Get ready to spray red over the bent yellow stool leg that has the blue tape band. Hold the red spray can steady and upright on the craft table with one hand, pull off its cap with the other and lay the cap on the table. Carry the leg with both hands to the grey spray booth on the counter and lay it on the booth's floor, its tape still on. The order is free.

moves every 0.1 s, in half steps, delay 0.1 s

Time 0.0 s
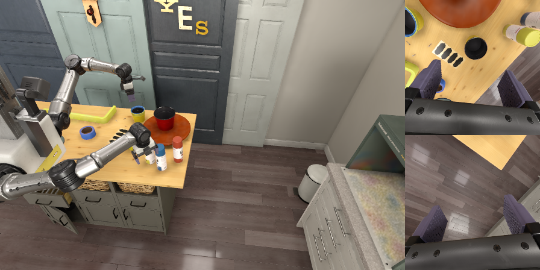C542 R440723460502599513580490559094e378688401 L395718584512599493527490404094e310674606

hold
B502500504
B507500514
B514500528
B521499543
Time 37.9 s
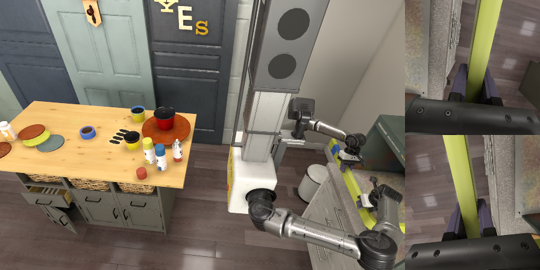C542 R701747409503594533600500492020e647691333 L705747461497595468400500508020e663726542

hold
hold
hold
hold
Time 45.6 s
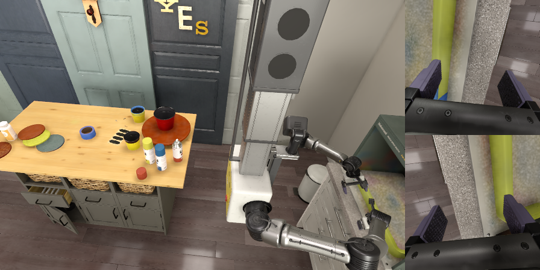C542 R730786405540587529592461491094e654720341 L735787458534587464408539509094e666755536

hold
hold
hold
hold
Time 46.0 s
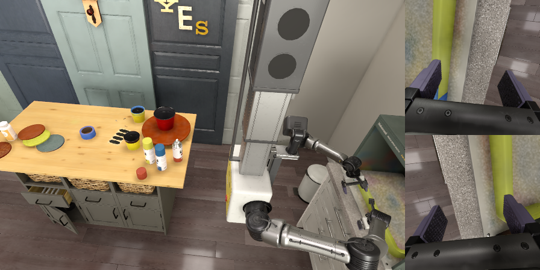C542 R730786405540587529592461491094e654720341 L735787458534587464408539509094e666755536

done
